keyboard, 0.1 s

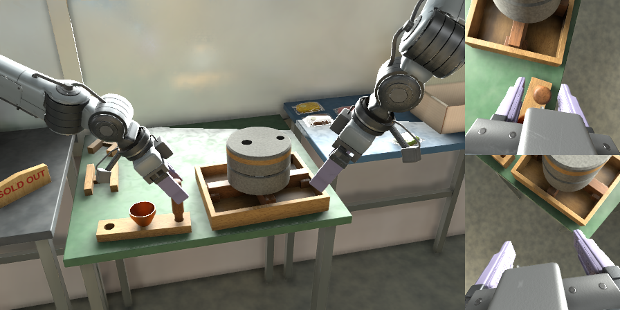R 172 439 691, -40 89 24, 49 -1 87, 94. L -126 522 757, 49 86 15, 29 0 -96, 54. Base. Camera 1346, -1 51 86, 100 2 0

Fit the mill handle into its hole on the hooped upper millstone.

L> x37
